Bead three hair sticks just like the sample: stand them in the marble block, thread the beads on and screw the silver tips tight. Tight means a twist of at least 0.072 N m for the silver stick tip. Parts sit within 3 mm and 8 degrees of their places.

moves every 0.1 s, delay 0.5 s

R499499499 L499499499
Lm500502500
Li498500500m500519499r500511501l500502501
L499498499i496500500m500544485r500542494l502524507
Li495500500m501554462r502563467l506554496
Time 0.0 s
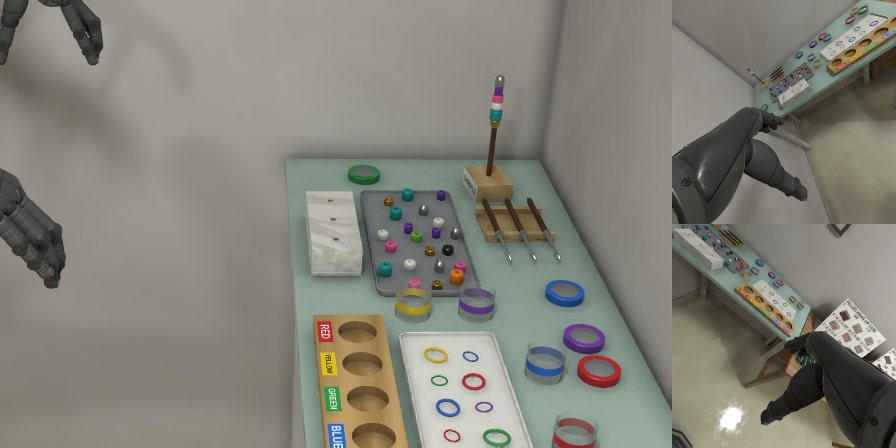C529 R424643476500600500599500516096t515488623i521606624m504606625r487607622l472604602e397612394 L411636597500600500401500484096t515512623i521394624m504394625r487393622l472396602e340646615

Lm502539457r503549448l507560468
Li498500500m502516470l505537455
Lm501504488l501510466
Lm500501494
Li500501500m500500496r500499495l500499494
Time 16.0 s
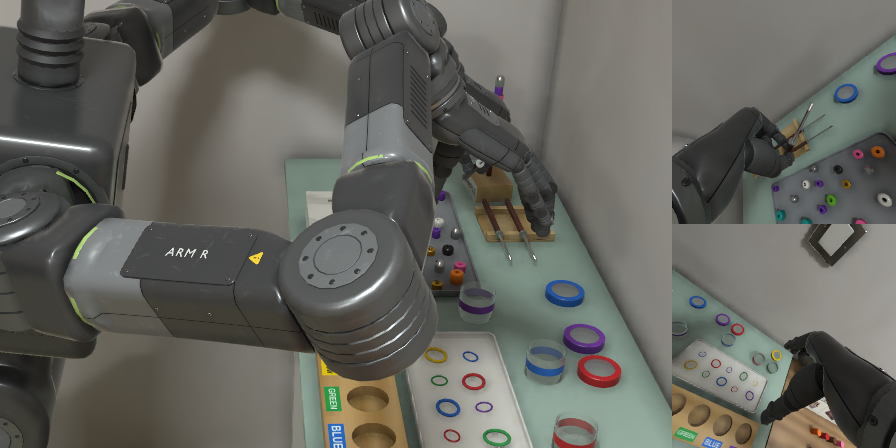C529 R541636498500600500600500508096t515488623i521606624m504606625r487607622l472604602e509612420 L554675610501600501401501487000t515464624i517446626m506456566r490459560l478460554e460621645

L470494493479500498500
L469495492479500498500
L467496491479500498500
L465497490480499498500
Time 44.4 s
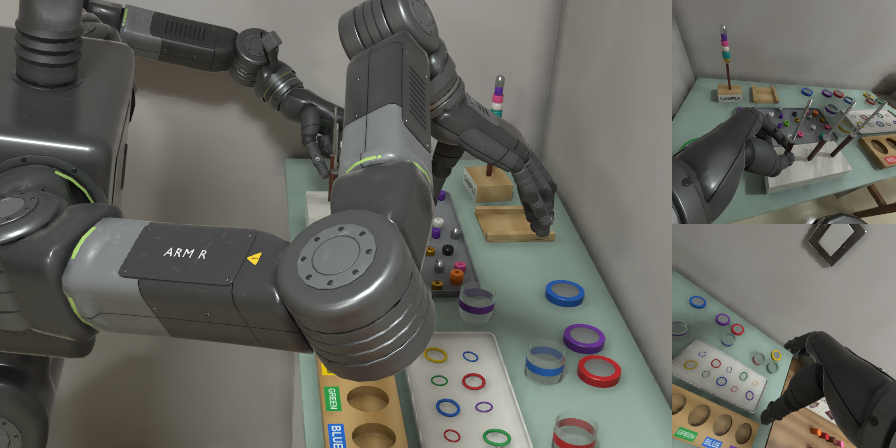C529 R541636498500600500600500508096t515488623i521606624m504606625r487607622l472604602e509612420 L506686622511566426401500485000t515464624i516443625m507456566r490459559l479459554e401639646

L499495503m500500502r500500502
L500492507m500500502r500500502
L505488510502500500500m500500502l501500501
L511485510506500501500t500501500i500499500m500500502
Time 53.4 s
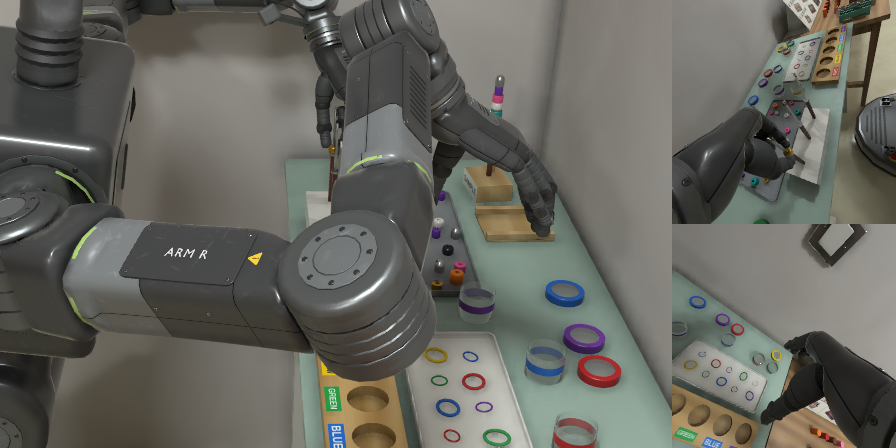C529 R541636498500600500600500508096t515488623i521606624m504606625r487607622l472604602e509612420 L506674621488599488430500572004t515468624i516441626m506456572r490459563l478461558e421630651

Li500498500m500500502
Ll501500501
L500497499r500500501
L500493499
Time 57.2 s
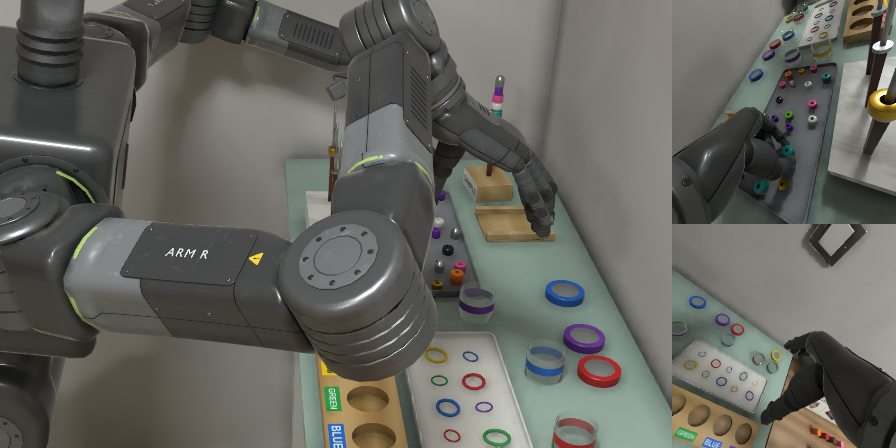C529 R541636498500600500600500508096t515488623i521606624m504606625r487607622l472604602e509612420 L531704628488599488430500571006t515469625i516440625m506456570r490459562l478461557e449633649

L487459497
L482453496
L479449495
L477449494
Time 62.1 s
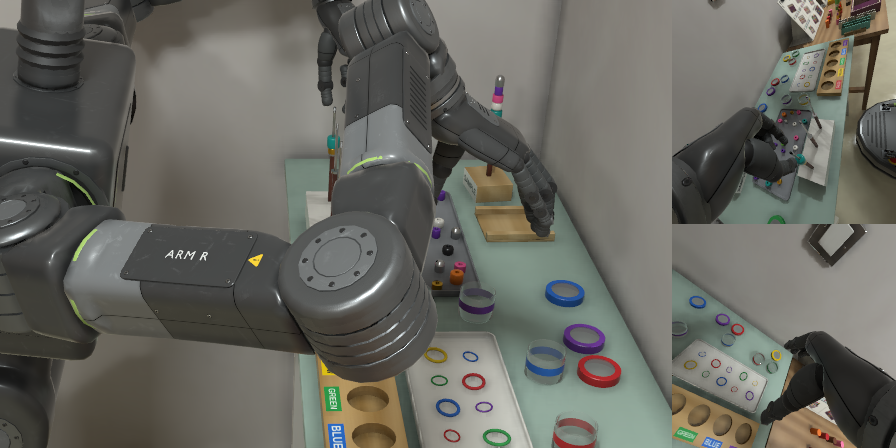C529 R541636498500600500600500508096t515488623i521606624m504606625r487607622l472604602e509612420 L507656621489599488430501571013t515473625i515433626m506456574r490460566l479461559e423630651

L537541502500490500500e522499499
L536543502501489499500e522500497
L535545501501490499500
L532545501501491499500
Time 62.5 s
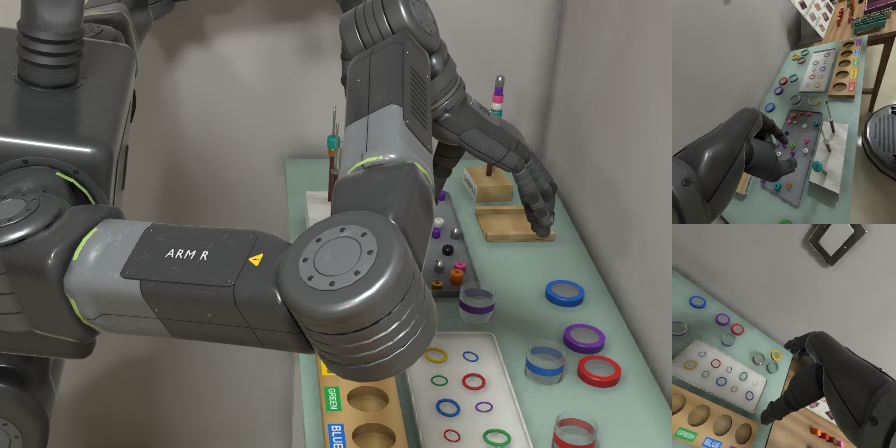C529 R541635498500600500600500508096t515488623i521606624m504606625r487607622l472604602e509611420 L519659622488598487426500567013t515473625i515433626m506456574r490460566l479461559e434628651

L528544501500493499500
L523539501500495499500
L516530501
L509521500
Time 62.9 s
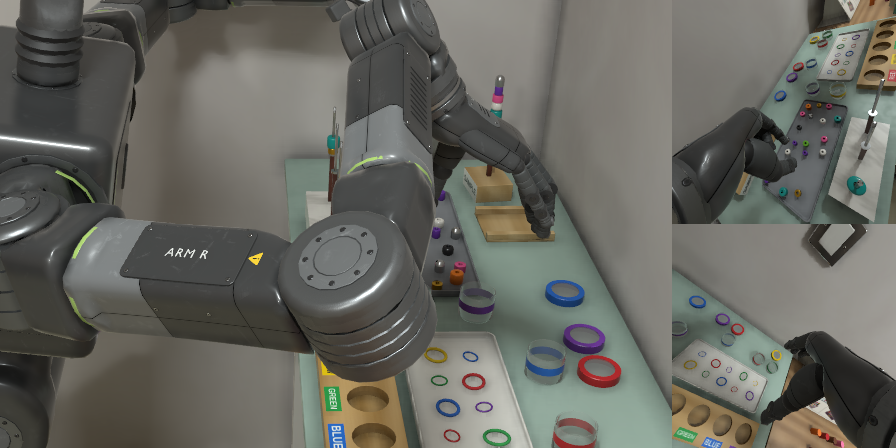C529 R541636498500600500600500508096t515488623i521606624m504606625r487607622l472604602e509612420 L532673623489598486419499558013t515473625i515433626m506456574r490460566l479461559e441627651

L503511499
L500504499
hold
hold
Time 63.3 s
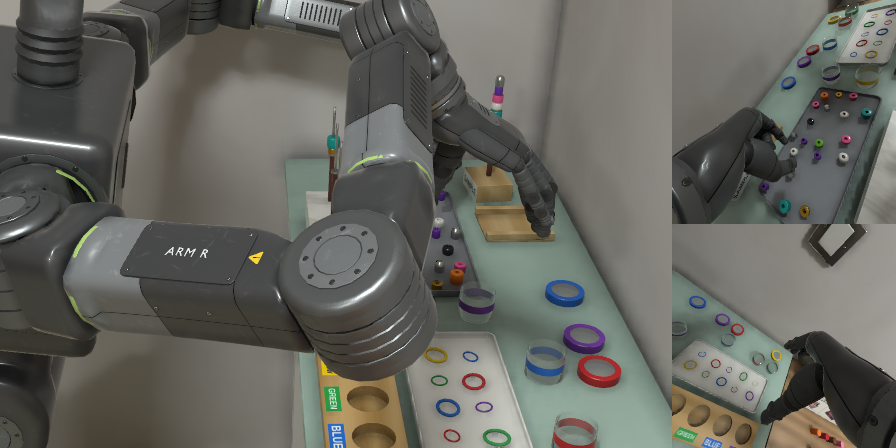C529 R541636498500600500600500508096t515488623i521606624m504606625r487607622l472604602e509612420 L544691624490598485414500551013t515473625i515433626m506456574r490460566l479461559e452631648

hold
L502503497
L504508495
L505515493
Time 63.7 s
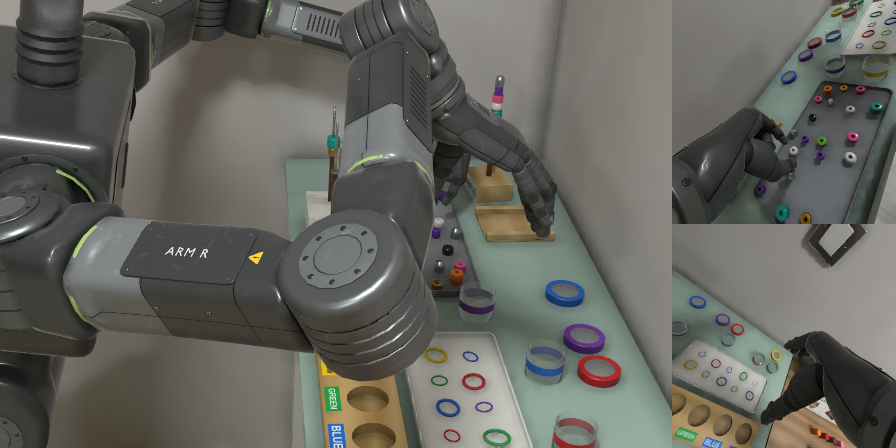C529 R541636498500600500600500508096t515488623i521606624m504606625r487607622l472604602e509612420 L544695624491598485414500551013t515473625i515433626m506456574r490460566l479461559e454632648

L504518495501499500500e509502497
L502517496
L501511498t500496500i500503500
L499507499t499494500i500506500
hold
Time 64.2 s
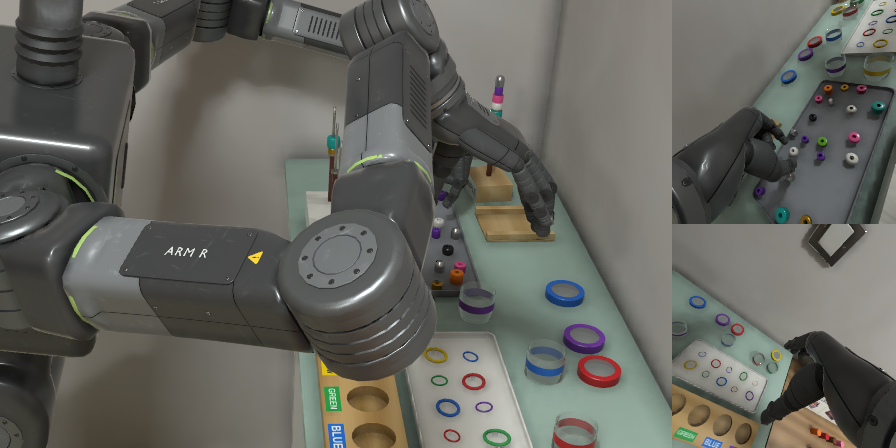C529 R541636498500600500600500508096t515488623i521606624m504606625r487607622l472604602e509612420 L546697623491598485414500551013t515473625i515433626m506456574r490460566l479461559e456633647

Lt500494500i501506500
Lt500494500i501506500
Lt501497499i501504499m500500499
Lm500500498r500500498l500500499
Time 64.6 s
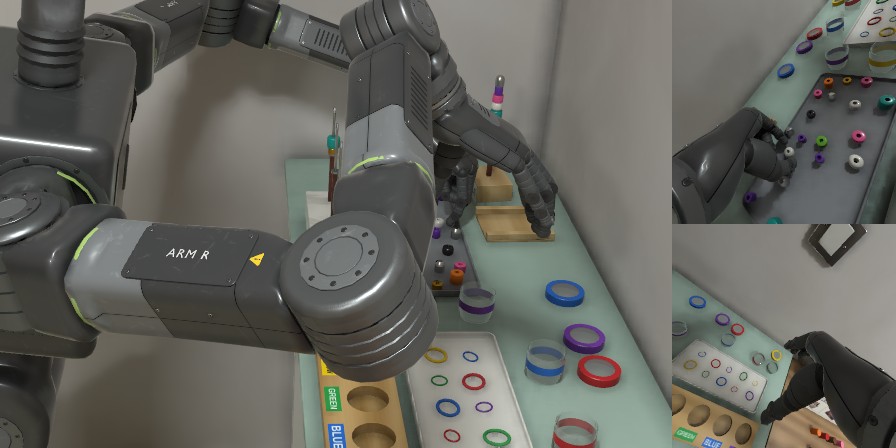C529 R541636498500600500600500508096t515488623i521606624m504606625r487607622l472604602e509612420 L547704622491599486414499550010t515471625i515435626m506456574r490460566l479461559e457634646

Li500503498m500500497l500500498
Lr500500498
hold
hold
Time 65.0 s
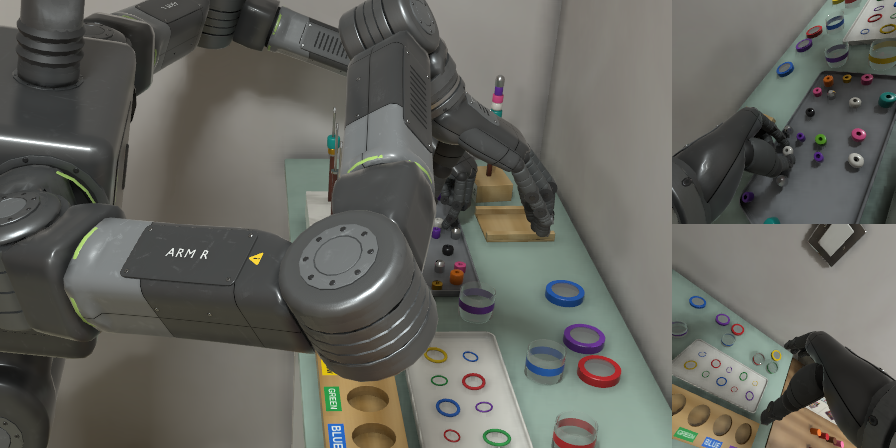C529 R541636498500600500600500508096t515488623i521606624m504606625r487607622l472604602e509612420 L547704622491599486414500550004t515467626i516439627m506456574r490460566l479461559e457634646

L500493499
L499486500
L493475500
L486467500
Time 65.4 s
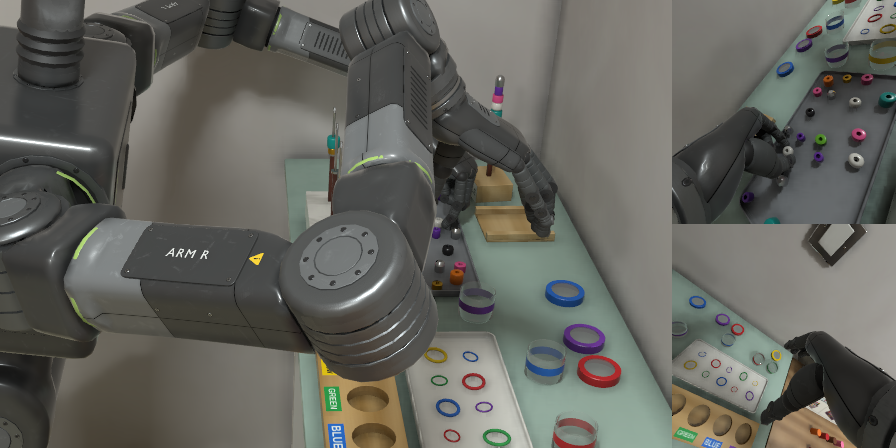C529 R541636498500600500600500508096t515488623i521606624m504606625r487607622l472604602e509612420 L547704622491599486414500550004t515467625i516440625m506456571r490460564l479461558e457634646

L477457500
L470451500
L465450500500501500500
L463450500
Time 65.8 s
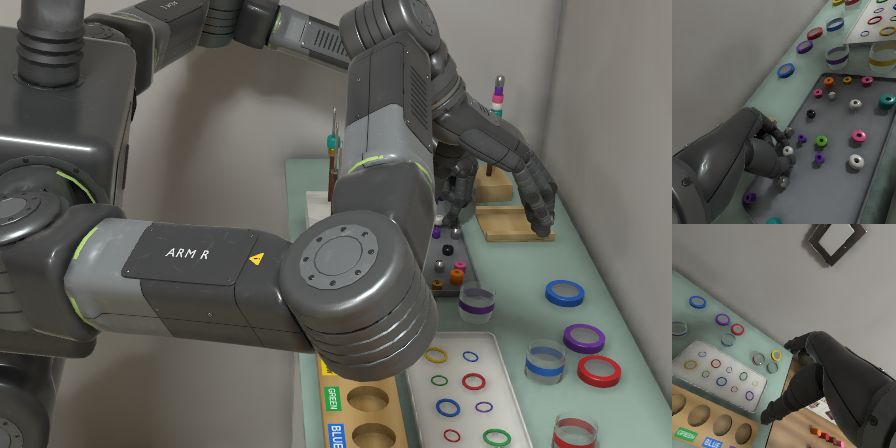C529 R541636498500600500600500508096t515488623i521606624m504606625r487607622l472604602e509612420 L547701622491599486414500550004t515467625i516440625m506456571r490460563l479461557e456633647

L462451500
L461451500
L460453500
L459455501
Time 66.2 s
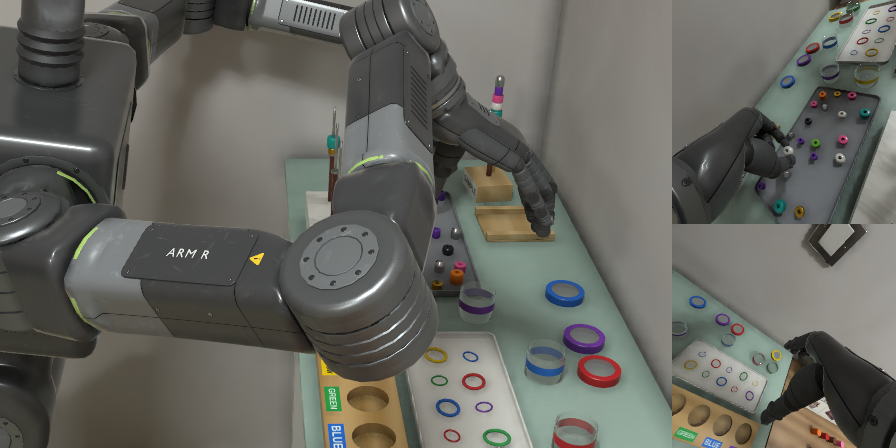C529 R541636498500600500600500508096t515488623i521606624m504606625r487607622l472604602e509612420 L539687623492599486414500550004t515467625i516440625m506456571r490460563l479461557e447630650

L462462500
L468470500
L478484499
L487494499
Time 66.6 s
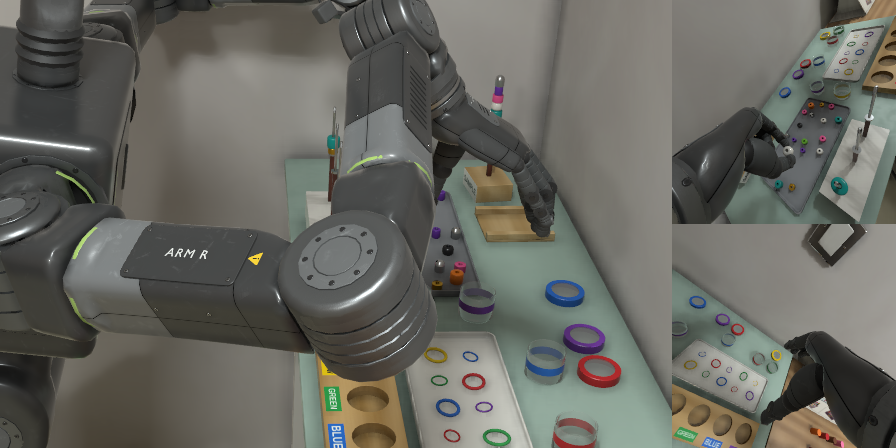C529 R541636498500600500600500508096t515488623i521606624m504606625r487607622l472604602e509612420 L523666623492599486414500551004t515467625i516440625m506456571r490460563l479461557e429629651

L494500499
hold
Lt499496499i500502500m500500499r500500499l500500499
hold
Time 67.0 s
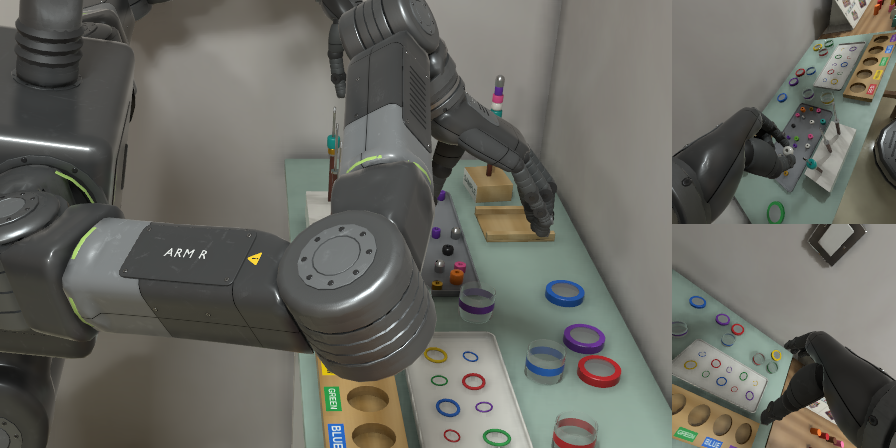C529 R541636498500600500600500508096t515488623i521606624m504606625r487607622l472604602e509612420 L509653623492599486414500551004t515467625i516440625m506456571r490460563l479461557e420630651

hold
L498502497
L497505494
L497507494
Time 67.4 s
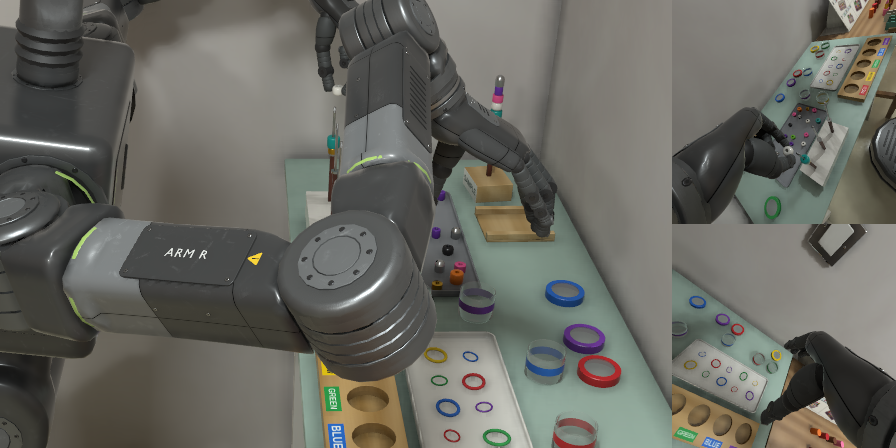C529 R541636498500600500600500508096t515488623i521606624m504606625r487607622l472604602e509612420 L507653623491599486414500551004t515467625i516440625m506456571r490460563l479461557e419631651

L498507496
L498507498e497504501
L499508498e498504501
L499511499e497503500
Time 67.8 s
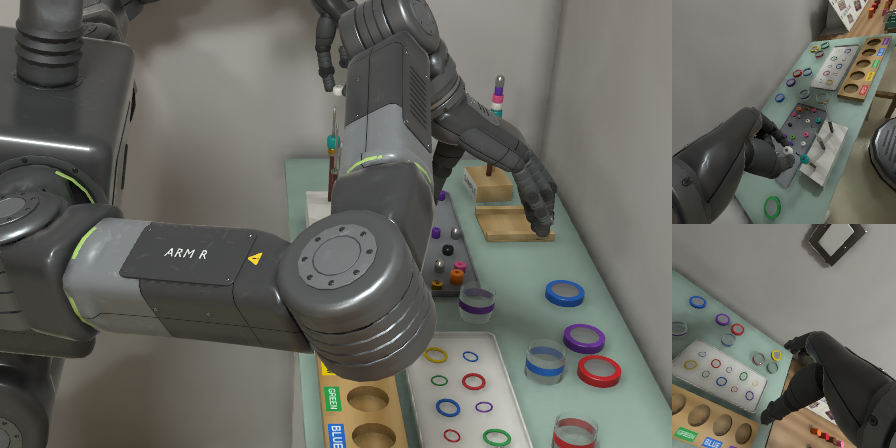C529 R541636498500600500600500508096t515488623i521606624m504606625r487607622l472604602e509612420 L506653623491599486414500551004t514467625i515439626m506456570r490460562l478461557e418631651

L500513499e496501500
L499518499t502497499e495502500
L499520499
L499517499
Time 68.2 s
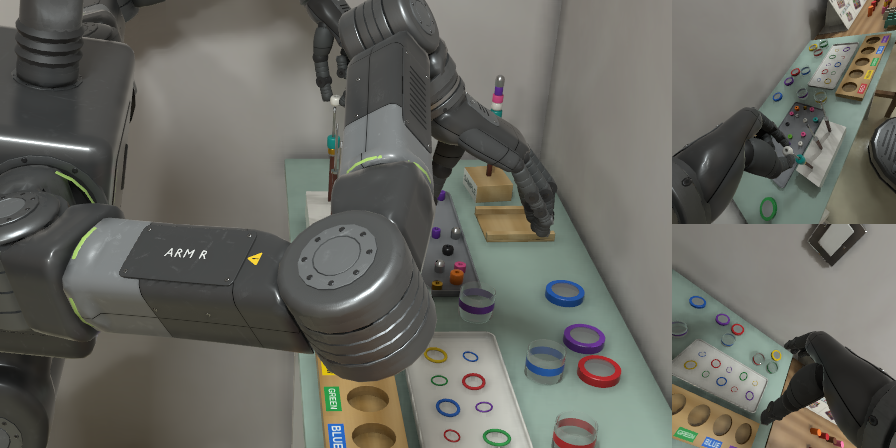C529 R541636498500600500600500508096t515488623i521606624m504606625r487607622l472604602e509612420 L506657621491599486414500551004t514467625i515439626m506456570r490460562l478461557e417632650

L499512499t500498499
L499506499t499499500i500501500
L499502499t499500500i500499500
L500500499t500501500i500498500
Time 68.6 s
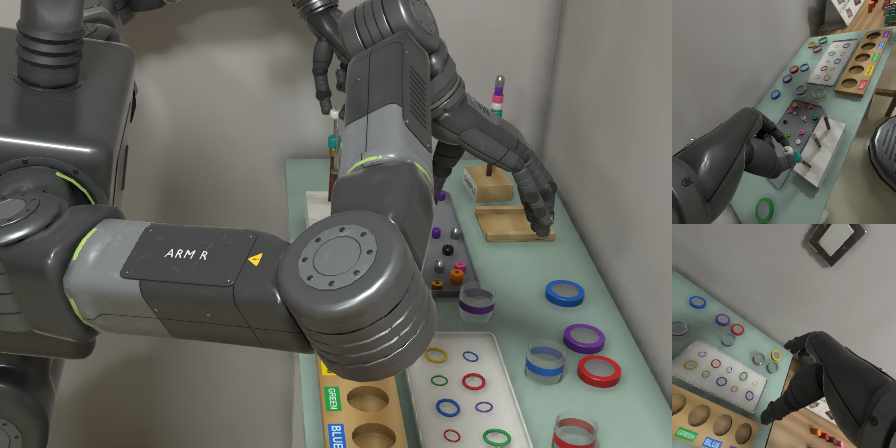C529 R541636498500600500600500508096t515488623i521606624m504606625r487607622l472604602e509612420 L506663621491599486414500551004t515467624i515439626m506456570r490460562l478461557e416633650

Lt500502500i500498500
Lt500503500i499497500
Lt500504500i499495500m500500501r500500501l500500501
Li500497500m500500502r500500502l500500502
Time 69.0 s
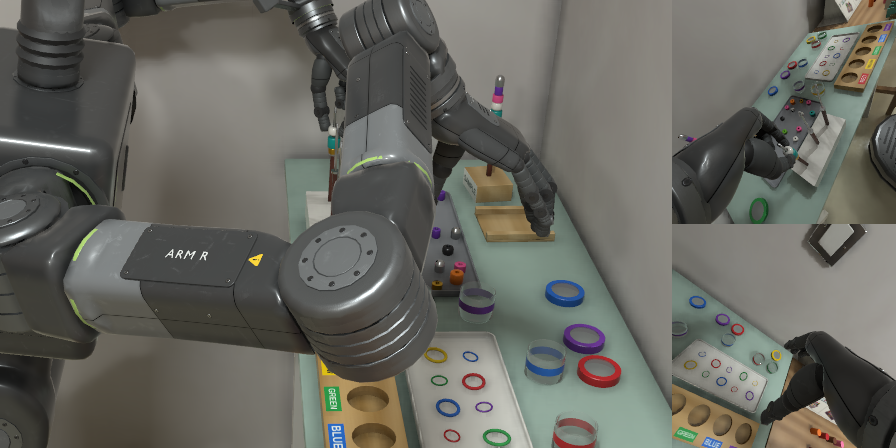C529 R541636498500600500600500508096t515488623i521606624m504606625r487607622l472604602e509612420 L506668621491599486414500551005t515467624i515439626m506456570r490460562l478461557e415633650

hold
Li500500499m500500502r500500502
L499495499l501500501
L499490499m500500502
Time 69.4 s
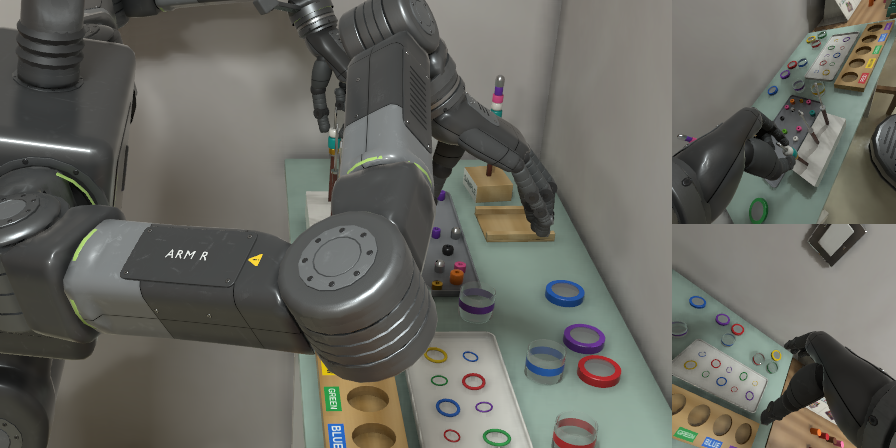C529 R541636498500600500600500508096t515488623i521606624m504606625r487607622l472604602e509612420 L506668621491599486414500551009t515470624i515436626m506456570r490460562l478461557e415633650

L499480499r500500501
L500468498
L504462496500501500500
L510465492500503500500
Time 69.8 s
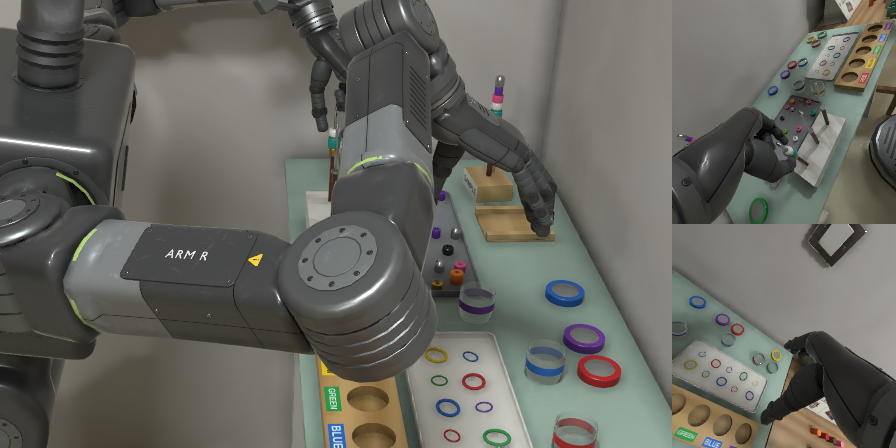C529 R541636498500600500600500508096t515488623i521606624m504606625r487607622l472604602e509612420 L506668621491599486414500551012t515472624i515434625m506456573r490460565l478461559e415633650

L518476487500505500500
L527491481500506500500
L534507476500508500500
L539521473500512500500e543489499
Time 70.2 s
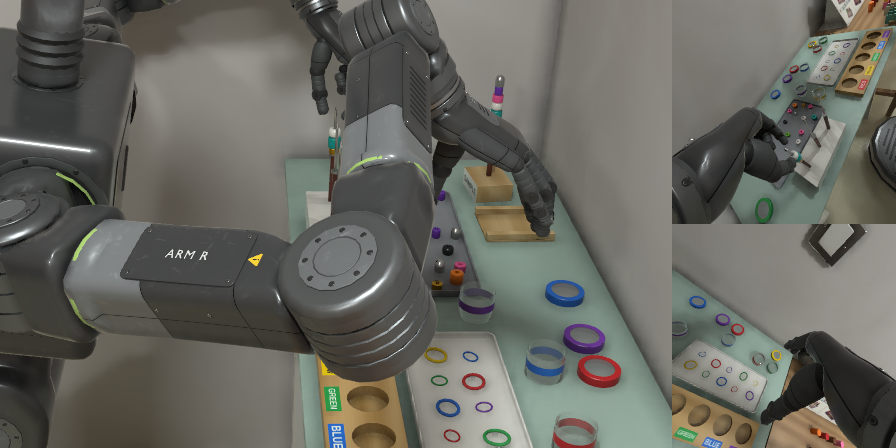C529 R541636498500600500600500508096t515488623i521606624m504606625r487607622l472604602e509612420 L506657621491599486414500551012t515472624i515434625m507456574r490460566l479461559e418632650

L540531472500515500500e545489496
L540536472500516500500
L538540473500517499500
L536541475500516499500
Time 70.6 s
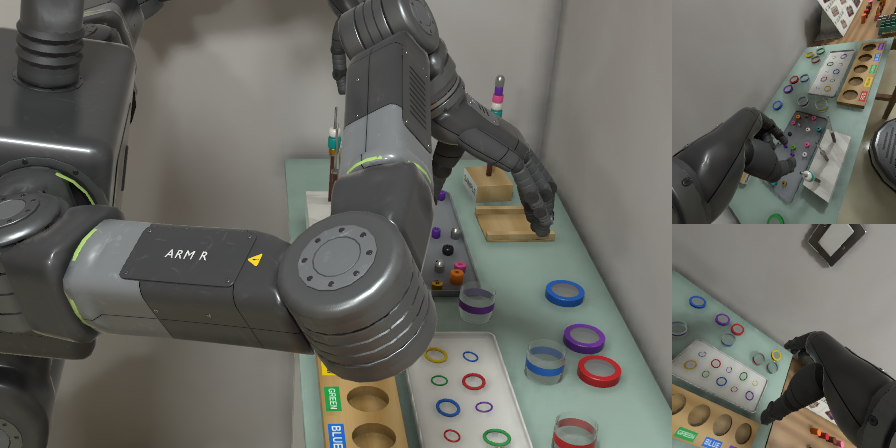C529 R541636498500600500600500508096t515488623i521606624m504606625r487607622l472604602e509612420 L516653615490599486419500558012t515472624i515434625m507456574r490460566l479461559e431628651

L535544476499515499500
L533544477500513499500
L530543479500510499500e542512479
L524540482500507499500e533512481
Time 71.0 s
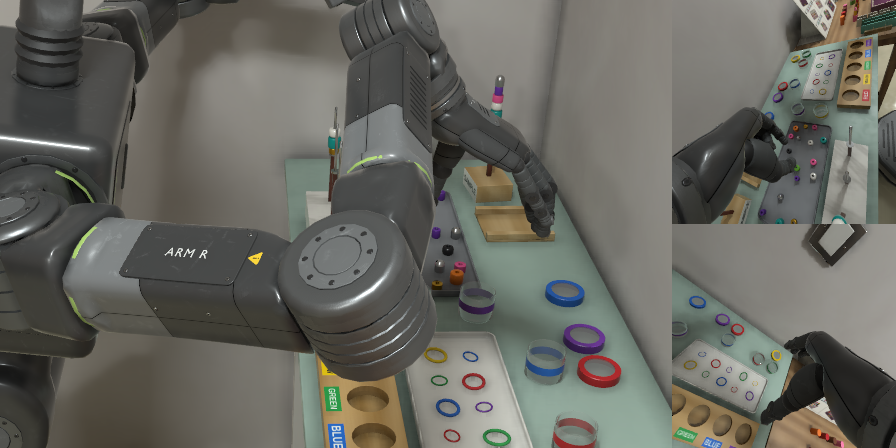C529 R541636498500600500600500508096t515488623i521606624m504606625r487607622l472604602e509612420 L532666605487598489433499574012t515472624i515434625m507456574r490460566l479461559e450625649

L517532487500504499500
L508522492
L504512496
hold
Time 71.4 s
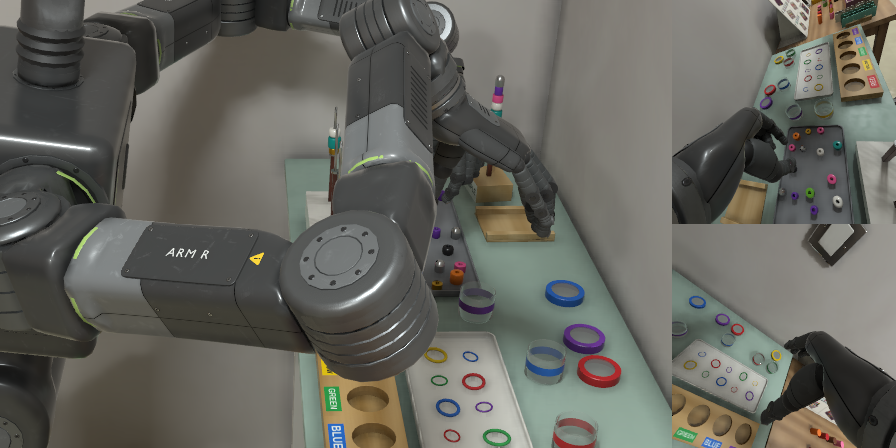C529 R541636498500600500600500508096t515488623i521606624m504606625r487607622l472604602e509612420 L546684596485598491448500585012t515472624i515434625m507456574r490460566l479461559e469630641

hold
hold
L499499500
hold
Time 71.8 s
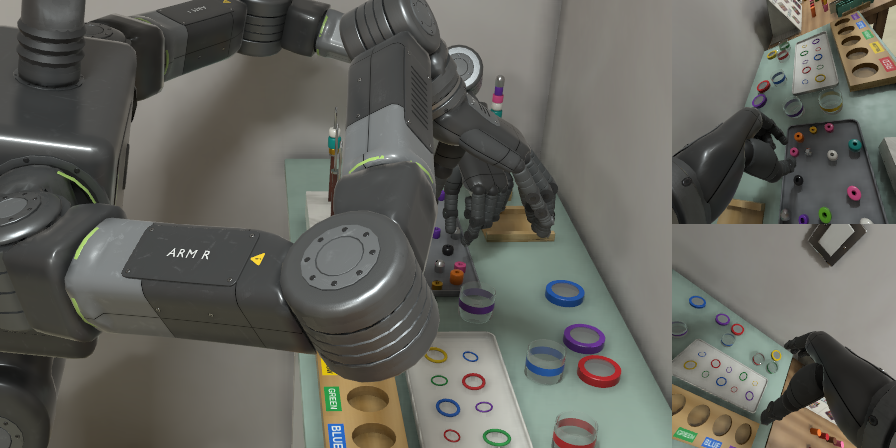C529 R541636498500600500600500508096t515488623i521606624m504606625r487607622l472604602e509612420 L551694593485598491451500587012t515472624i515434625m507456574r490460566l479461559e475634637

L499501498
L501505495
L502511493
L502517493501500500500
L501518495
L500515497
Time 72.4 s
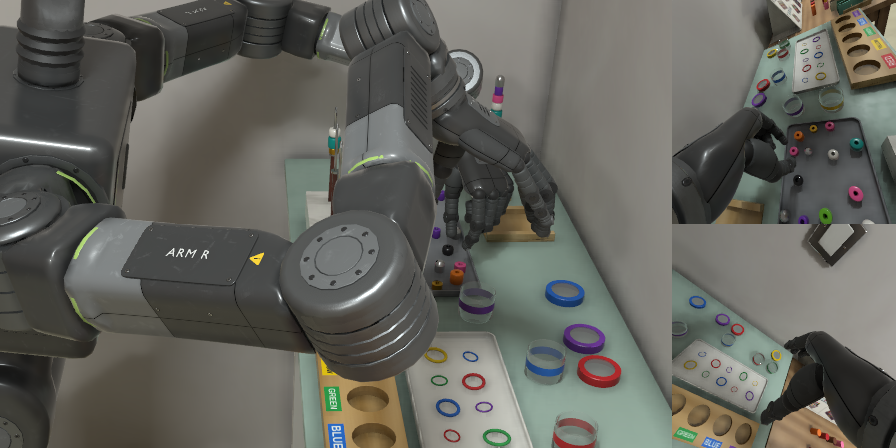C529 R541636498500600500600500508096t515488623i521606624m504606625r487607622l472604602e509612420 L551695593485599491451501587012t515472624i515434625m507456574r490460566l479461559e475634637

L499509499t500495500i500504500
L499505499500500500500
Lt500495500i500504500
Lt500495500i500504500
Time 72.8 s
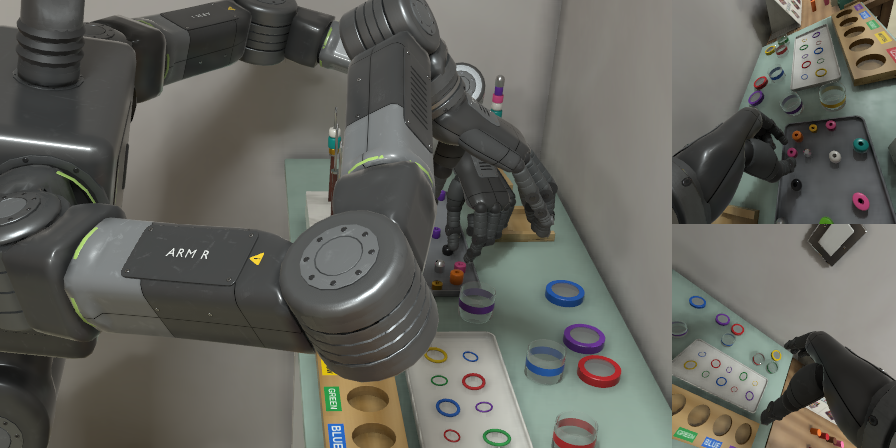C529 R541636497500600500600500508096t515488623i521606624m504606625r487607622l472604602e509612420 L552701591485599492451500587012t515472624i515434625m507456574r490460566l479461559e477637636

Lt500498500i500504500
Lt500498499i500502499m500500499r500500499
Lm500500498r500500498l500500499
Lm500500497l500500498
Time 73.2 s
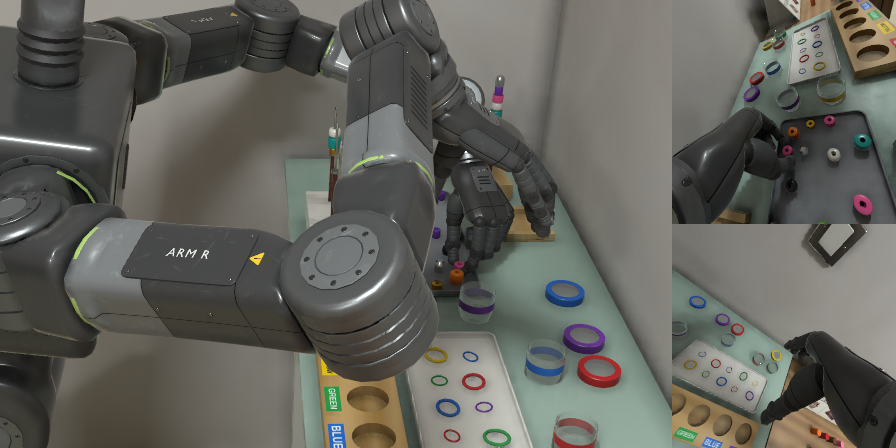C529 R541636498500600500600500508096t515488623i521606624m504606625r487607622l472604602e509612420 L552704591485598492451500587006t515468624i515437625m507456574r490460566l479461559e478638635

Lt500496499i500503500r500499498
hold
hold
L499493499
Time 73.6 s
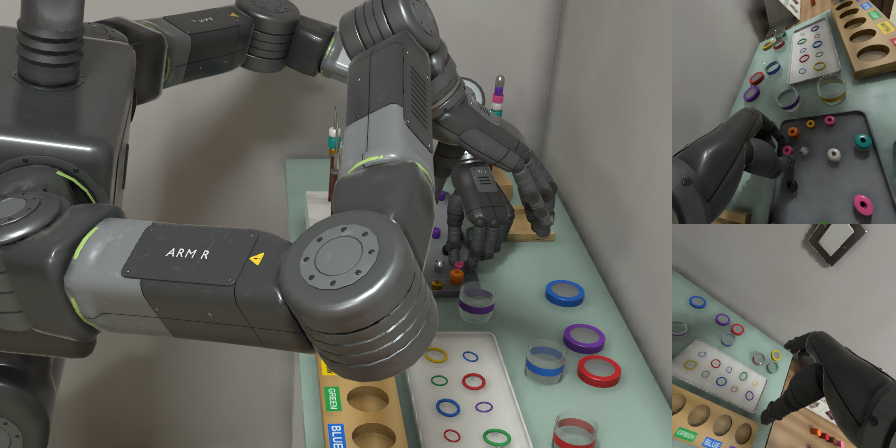C529 R541636498500600500600500508096t515488623i521606624m504606625r487607622l472604602e509612420 L552704591485598492451500587005t515467624i515438625m507456574r490460565l479461559e478638635

L498487500
L494477503e494487506
L488469507
L480461514
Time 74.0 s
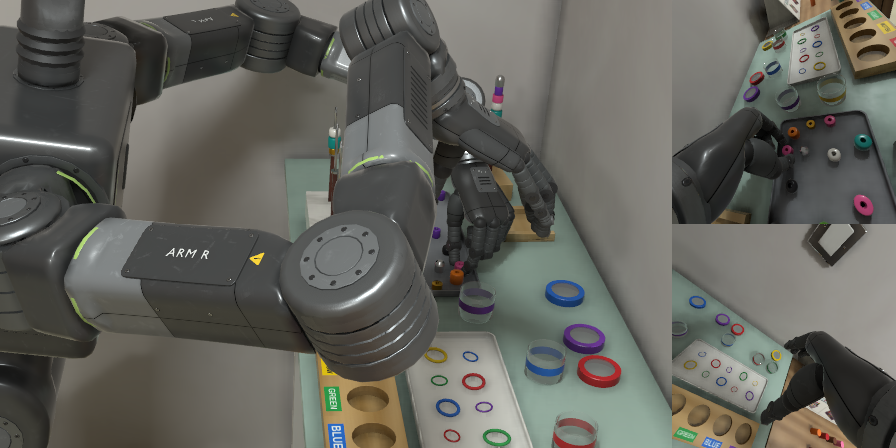C529 R541636498500600500600500508096t515488623i521606624m504606625r487607622l472604602e509612420 L552704591485599492451500587004t515466624i515438626m507456571r490459563l479461557e478638635

L473457519
L468455523
L466456524
L465457525e464486515
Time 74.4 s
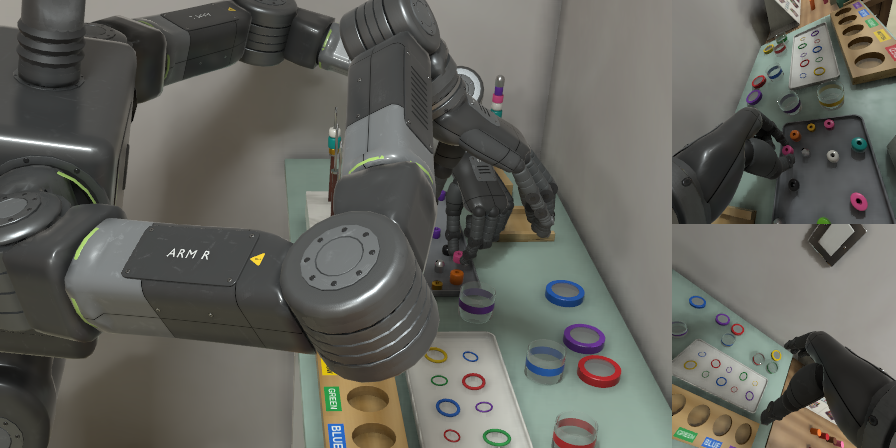C529 R541636497500600500600500508096t515488623i521606624m504606625r487607622l472604602e509612420 L550697592485599492451500587004t515466624i515438626m507456571r490459563l479461557e475634638

L463457526e462489514
L462457526e464493511
L462460526
L463460527
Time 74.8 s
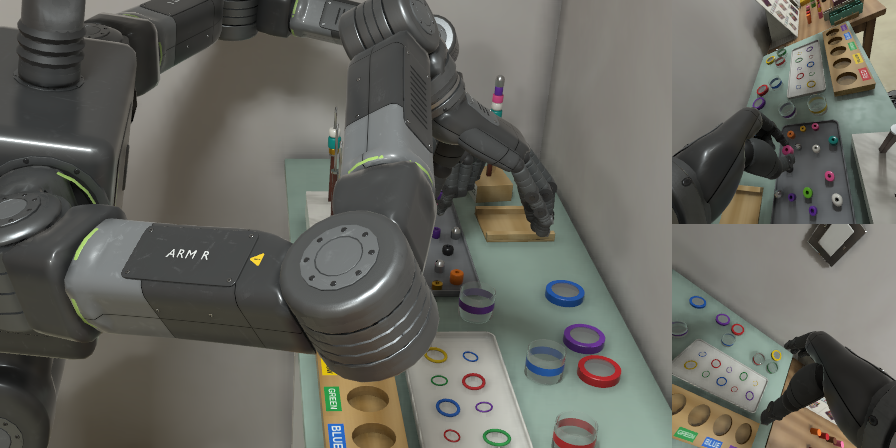C529 R541636498500600500600500508096t515488623i521606624m504606625r487607622l472604602e509612420 L539680600485599492451500587004t515466624i515438626m507456571r490459563l479461557e462629645

L462465527
L465470525
L470478521
L480490513
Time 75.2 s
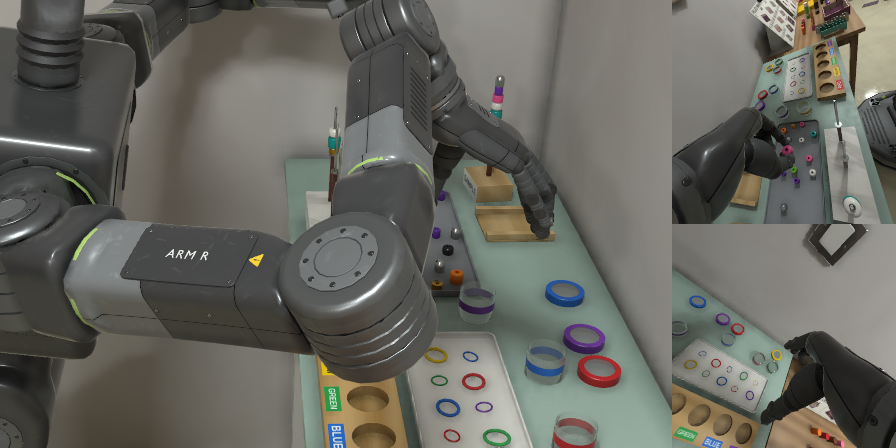C529 R541636498500600500600500508096t515488623i521606624m504606625r487607622l472604602e509612420 L526666609486599492451500587004t515466624i515438626m507456571r490459563l479461557e450626649

L488498507
L495502502
hold
hold
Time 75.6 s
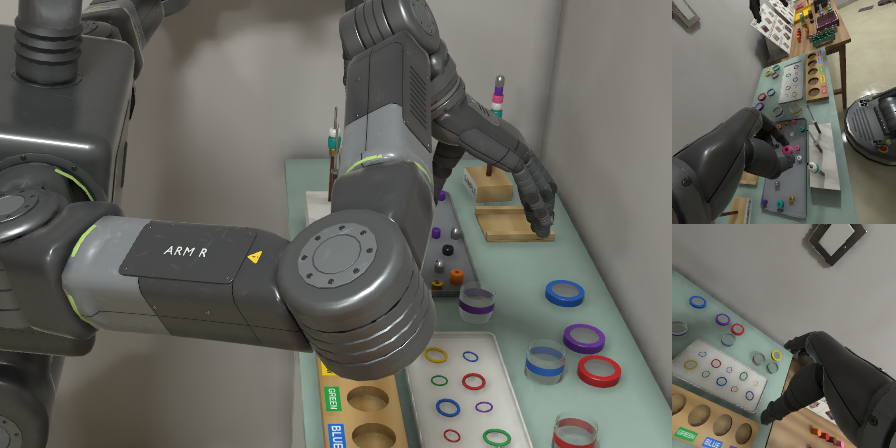C529 R541636498500600500600500508096t515488623i521606624m504606625r487607622l472604602e509612420 L510653620485599492451500587004t515466624i515438626m507456571r490459563l479461557e435626651

hold
L497501498
L495505496
L495508496
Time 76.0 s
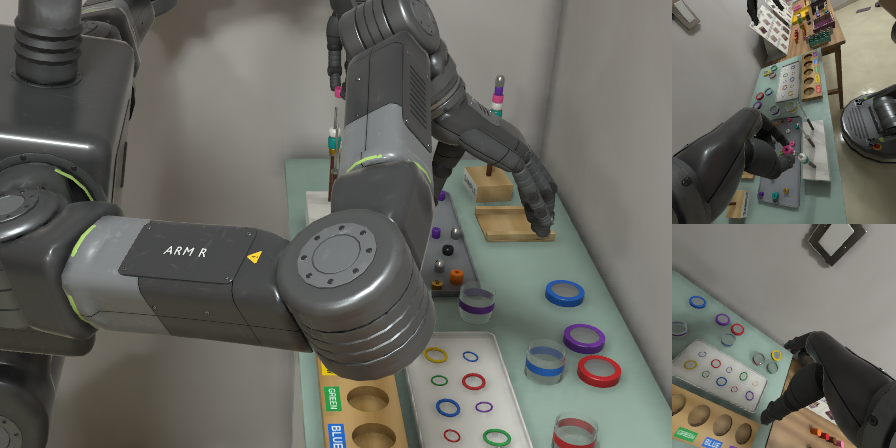C529 R541636498500600500600500508096t515488623i521606624m504606625r487607622l472604602e509612420 L507653622485598492451500587004t515466624i515438626m507456571r490459563l479461557e432627651

L497508497
L498508499
L499509499
L499512499500500499500
L499515499
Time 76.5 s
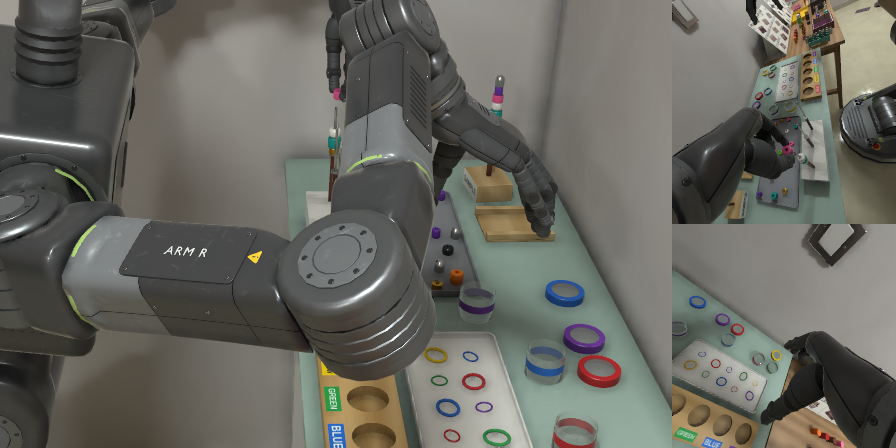C529 R541636498500600500600500508096t515488623i521606624m504606625r487607622l472604602e509612420 L506654622485598492451500587004t515466624i515438626m507456571r490459563l479461557e431627651

L498515499
L499512499t500498500m500500499r500500499l500500499
L499507499t500499500i500501500l500500499
Lt500501500i500499500m500500501r500500501l500500501
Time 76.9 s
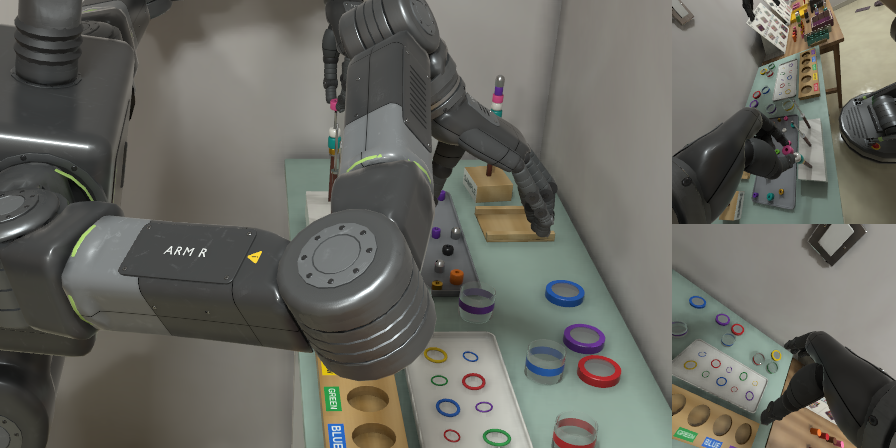C529 R541636498500600500600500508096t515488623i521606624m504606625r487607622l472604602e509612420 L506658621485598492451500587004t515466624i515438626m507456571r490459563l479461557e430628651

L499500499i500498500m500500501r500500501l500500501
Lt500502500i500498500
Lt500503500i499497500
Lt500504500i499497500
